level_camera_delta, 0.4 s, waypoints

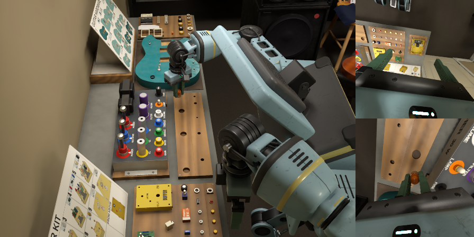R -18 1014 1284, 0 100 0, -81 0 -59, 22. L 113 721 511, 0 100 0, -5 0 -100, 110. Base. Camera 1081, -1 67 74, 100 2 0

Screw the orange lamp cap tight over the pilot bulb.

R453463466500455500494 L500500500 B500500500
